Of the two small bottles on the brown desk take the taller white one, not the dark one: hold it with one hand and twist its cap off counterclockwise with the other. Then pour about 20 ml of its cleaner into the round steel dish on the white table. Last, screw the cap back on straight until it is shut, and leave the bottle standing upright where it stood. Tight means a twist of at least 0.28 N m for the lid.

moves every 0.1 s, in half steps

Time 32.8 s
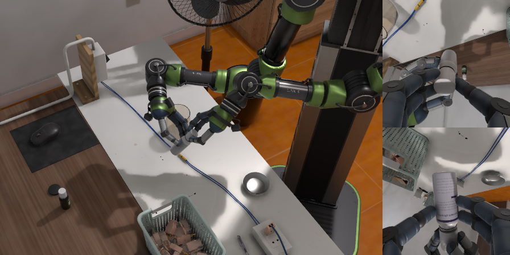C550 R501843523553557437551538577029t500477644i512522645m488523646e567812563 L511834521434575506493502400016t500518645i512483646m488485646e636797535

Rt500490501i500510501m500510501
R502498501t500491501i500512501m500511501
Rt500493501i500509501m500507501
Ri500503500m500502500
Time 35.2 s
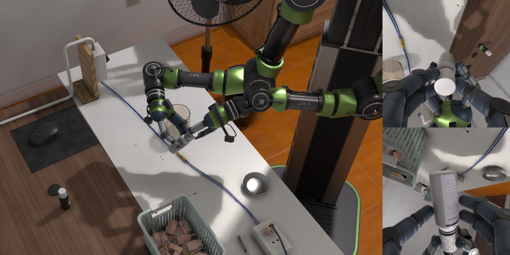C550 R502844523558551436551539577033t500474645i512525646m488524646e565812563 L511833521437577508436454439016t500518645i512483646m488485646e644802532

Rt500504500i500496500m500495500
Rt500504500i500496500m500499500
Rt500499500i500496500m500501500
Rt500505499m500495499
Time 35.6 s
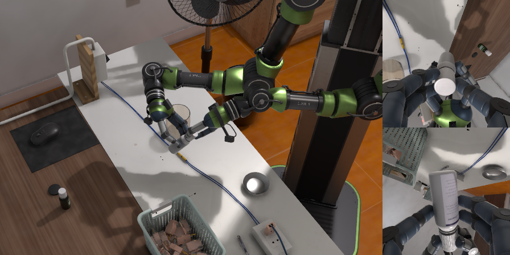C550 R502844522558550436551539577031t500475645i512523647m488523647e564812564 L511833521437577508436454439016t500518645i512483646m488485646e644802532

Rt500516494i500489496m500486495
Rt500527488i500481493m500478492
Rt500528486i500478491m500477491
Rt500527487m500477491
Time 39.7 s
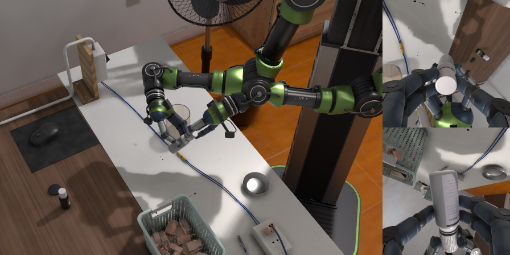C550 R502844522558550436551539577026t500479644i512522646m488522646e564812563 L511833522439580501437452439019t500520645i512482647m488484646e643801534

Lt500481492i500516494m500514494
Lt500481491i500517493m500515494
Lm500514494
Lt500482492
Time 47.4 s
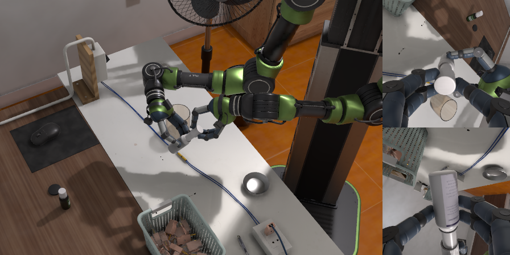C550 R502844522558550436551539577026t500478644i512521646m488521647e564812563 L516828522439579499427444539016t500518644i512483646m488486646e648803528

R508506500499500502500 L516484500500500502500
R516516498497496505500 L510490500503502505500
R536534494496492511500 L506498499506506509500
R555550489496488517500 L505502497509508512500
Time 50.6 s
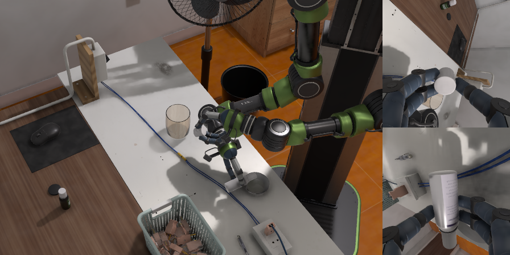C550 R552884513538570439485569570026t500478644i512522646m488521646e602812563 L518828520422559522451421537016t500518644i512483646m488486646e653806524

R500498502494500512500
R500498502494500512500
R500498502496500511500
R502498501496500509500
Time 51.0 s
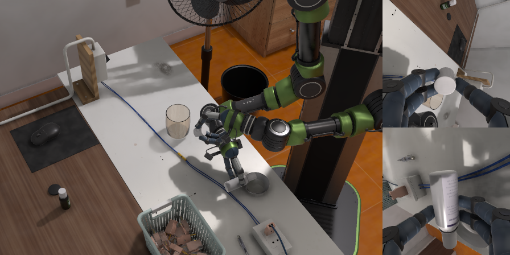C550 R551884513534570437481570568026t500479644i512522646m488522646e603812562 L518828520422559522451421537016t500518644i512483646m488486646e653806524

R502496501497500507500
hold
Li500520491
R502498500
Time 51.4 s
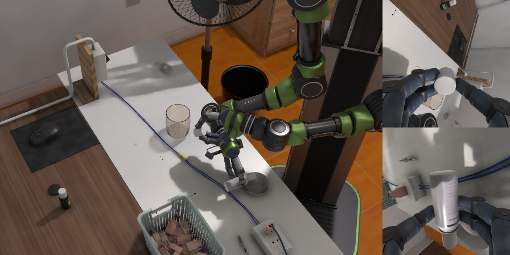C550 R552883513532571437479570568026t500479644i512522646m488522646e604812562 L518828520422559522451421537016t500518644i512483646m488486646e653806524

hold
hold
R502498501
hold
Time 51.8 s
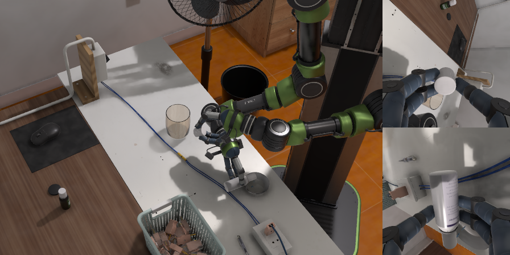C550 R552883512532571437479570568026t500479644i512522646m488522646e604812562 L518828520422559522451421537016t500518644i512483646m488486646e653806524

hold
hold
hold
hold
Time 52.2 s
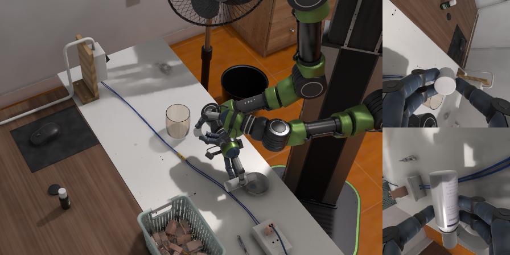C550 R552883512532571437479570568026t500479644i512522646m488522646e604812562 L518828520422559522451421537016t500518644i512483646m488486646e653806524

hold
hold
hold
hold
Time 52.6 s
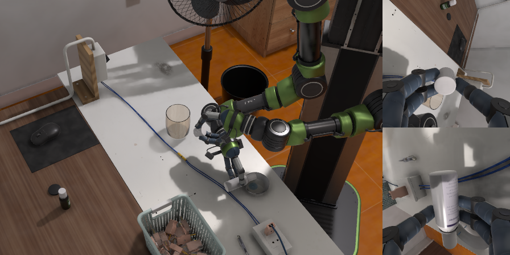C550 R552883512532571437479570568026t500479644i512522646m488522646e604812562 L518828520422559522451421537016t500518644i512483646m488486646e653806524

hold
hold
hold
hold
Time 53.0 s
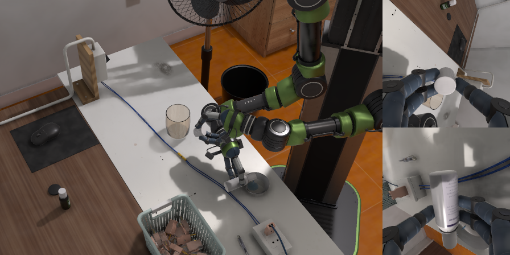C550 R552883512532571437479570568026t500479644i512522646m488522646e604812562 L518828520422559522451421537016t500518644i512483646m488486646e653806524

hold
hold
hold
hold
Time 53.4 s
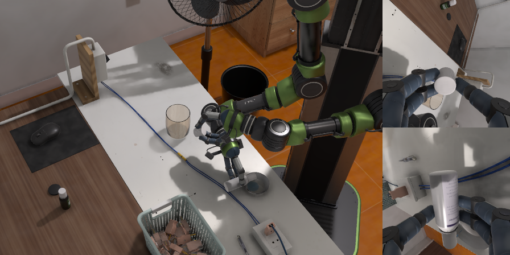C550 R552883512532571437479570568026t500479644i512522646m488522646e604812562 L518828520422559522451421537016t500518644i512483646m488486646e653806524

hold
hold
hold
hold
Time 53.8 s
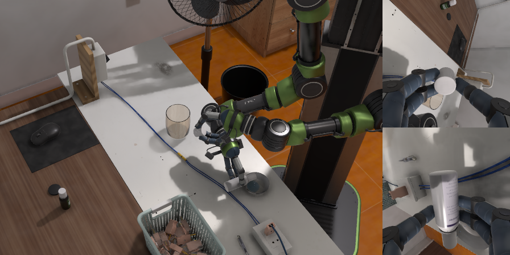C550 R552883512532571437479570568026t500479644i512522646m488522646e604812562 L518828520422559522451421537016t500518644i512483646m488486646e653806524

hold
R502498501499500504500
R502496501497500507500
R502496501497500507500
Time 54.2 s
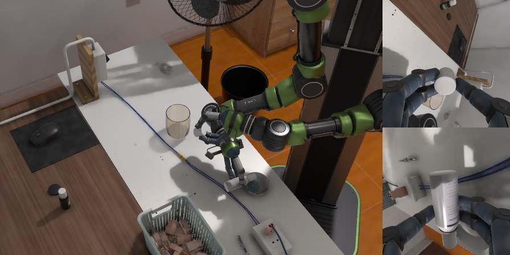C550 R552883512531571437478570567026t500479644i512522646m488522646e604811562 L518828520422559522451421537016t500518644i512483646m488486646e653806524

R502496501496500507500
R502496501496500507500
R502496501496500509500
R502494501498500509500
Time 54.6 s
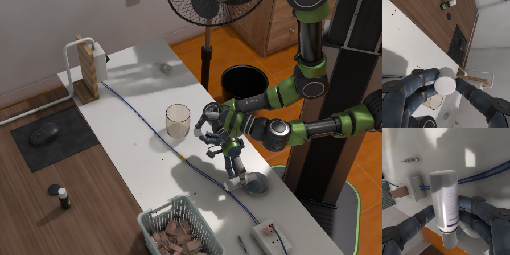C550 R552883512528570435475571566026t500479644i512522646m488522646e605811562 L518828520422559522451421537016t500518644i512483646m488486646e653806524

R502494501498500509500
R502494501497500507500
R502496501497500507500
R502496501497500505500
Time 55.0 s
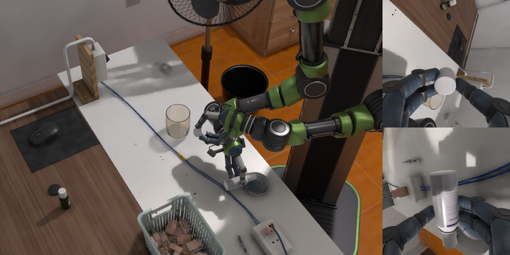C550 R552882512525571434472571565026t500479644i512522646m488522646e607811562 L518828520422559522451421537016t500518644i512483646m488486646e653806524

hold
R502498501
hold
hold
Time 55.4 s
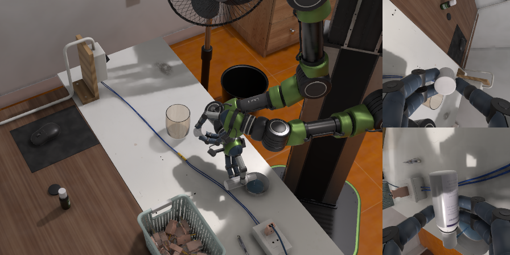C550 R552882512524571433471571564026t500479644i512522646m488522646e607811562 L518828520422559522451421537016t500518644i512483646m488486646e653806524

hold
hold
hold
hold
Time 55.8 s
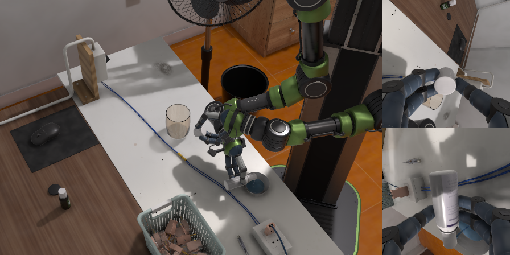C550 R552882512524571433471571564026t500479644i512522646m488522646e607811562 L518828520422559522451421537016t500518644i512483646m488486646e653806524

hold
hold
hold
hold
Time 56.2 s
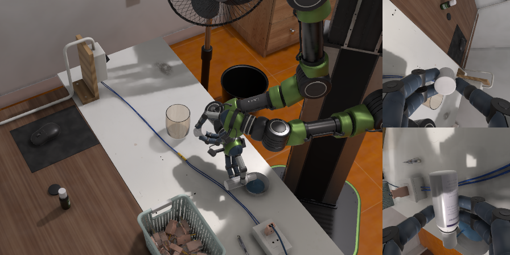C550 R552882512524571433471571564026t500479644i512522646m488522646e607811562 L518828520422559522451421537016t500518644i512483646m488486646e653806524

hold
hold
hold
hold
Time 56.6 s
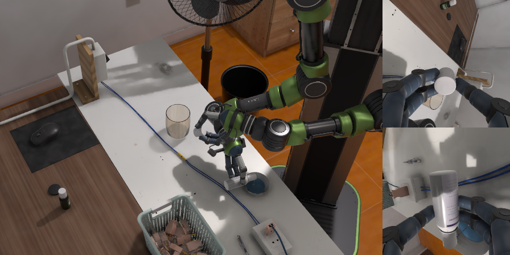C550 R552882512524571433471571564026t500479644i512522646m488522646e607811562 L518828520422559522451421537016t500518644i512483646m488486646e653806524

hold
hold
hold
hold
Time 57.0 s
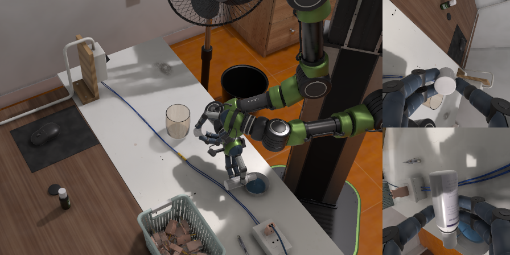C550 R552882512524571433471571564026t500479644i512522646m488522646e607811562 L518828520422559522451421537016t500518644i512483646m488486646e653806524

hold
hold
hold
hold
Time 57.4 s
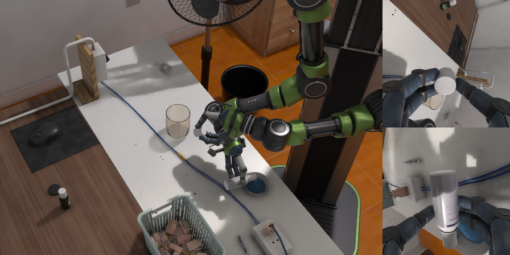C550 R552882512524571433471571564026t500479644i512522646m488522646e607811562 L518828520422559522451421537016t500518644i512483646m488486646e653806524

hold
hold
hold
hold
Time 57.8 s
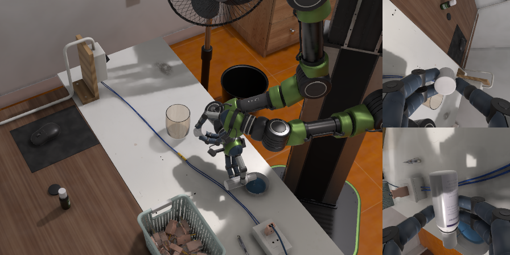C550 R552882512524571433471571564026t500479644i512522646m488522646e607811562 L518828520422559522451421537016t500518644i512483646m488486646e653806524

hold
hold
hold
hold
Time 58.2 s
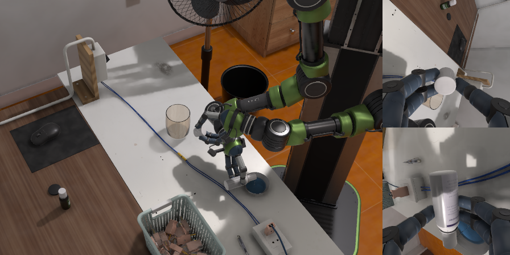C550 R552882512524571433471571564026t500479644i512522646m488522646e607811562 L518828520422559522451421537016t500518644i512483646m488486646e653806524

hold
hold
hold
hold
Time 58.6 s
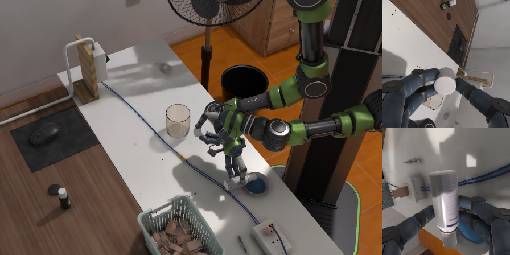C550 R552882512524571433471571564026t500479644i512522646m488522646e607811562 L518828520422559522451421537016t500518644i512483646m488486646e653806524

hold
hold
hold
hold
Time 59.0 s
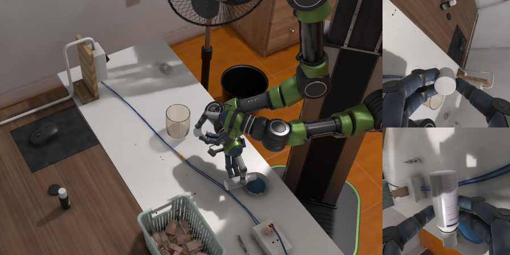C550 R552882512524571433471571564026t500479644i512522646m488522646e607811562 L518828520422559522451421537016t500518644i512483646m488486646e653806524

hold
Lt500484494
hold
hold
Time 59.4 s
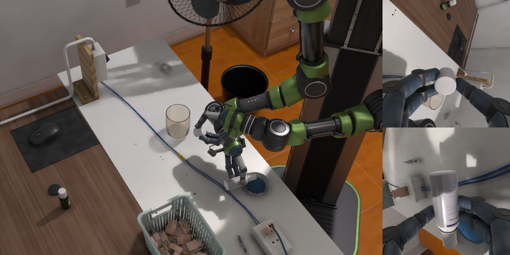C550 R552882512524571433471571564026t500479644i512522646m488522646e607811562 L518828520422559522451421537016t500518644i512483646m488486646e653806524

hold
hold
hold
hold
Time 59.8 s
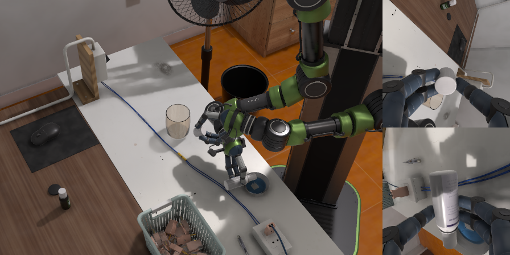C550 R552882512524571433471571564026t500479644i512522646m488522646e607811562 L518828520422559522451421537016t500518644i512483646m488486646e653806524

hold
R502500501501500496500
R502502501504500491500
R500504500510500479500
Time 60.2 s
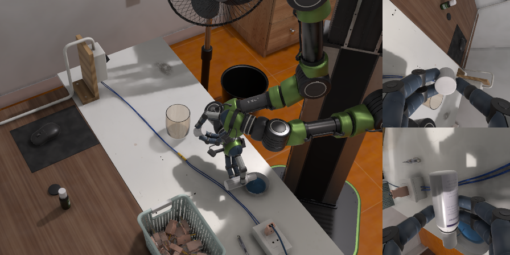C550 R552882512525570434472571565026t500479644i512522646m488522646e606811562 L518828520422559522451421537016t500518644i512483646m488486646e653806524

R500506500513500468500
R500504500519500457500
R497498503521500450500
R473474508523506449500
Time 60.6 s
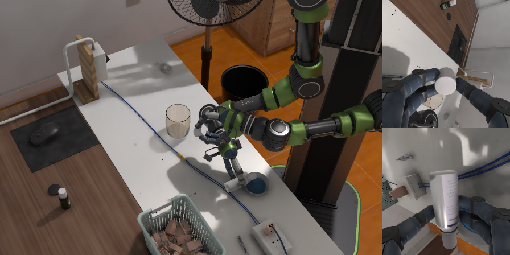C550 R552884512540569440487569571026t500479644i512522646m488522646e601812563 L518828520422559522451421537016t500518644i512483646m488486646e653806524

R444450513524512451500
R414426520523518456500
R394416522520522461500
R385410527516524463500
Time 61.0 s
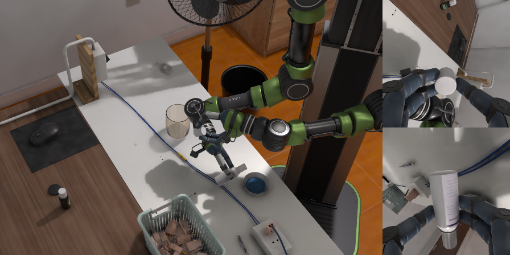C550 R543876514552565445506561579026t500479644i512522646m488522646e592813562 L518828520422559522451421537016t500518644i512483646m488486646e653806524

R381410526514524464500
R379412528510524465500
R379412526508524465500
R381410528506526466500
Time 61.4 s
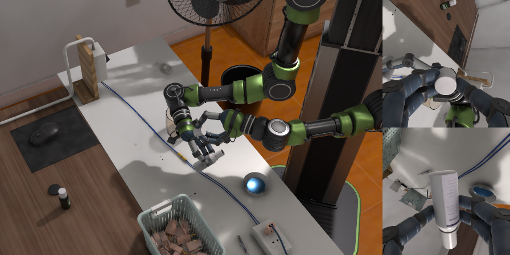C550 R521861519557558442531550581026t500479644i512522646m488522646e578814562 L518828520422559522451421537016t500518644i512483646m488486646e653806524

R385410527505526468500
R405416522504522474500
R430430518504518481500
R458450512503512487500
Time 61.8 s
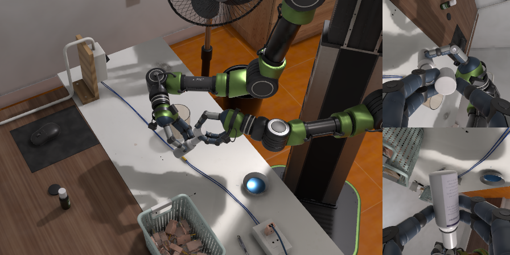C550 R506849522558551437547543578026t500479644i512522646m488522646e566812563 L518828520422559522451421537016t500518644i512483646m488486646e653806524

R477468507
hold
Lt500483493m500511496
hold
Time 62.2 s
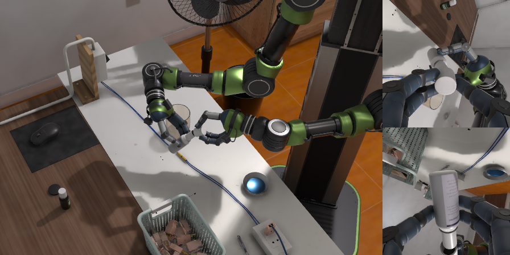C550 R502844522558549435551539576026t500479644i512522646m488522646e564812564 L518828520422559522451421537016t500518644i512483646m488486646e653806524

hold
hold
hold
hold
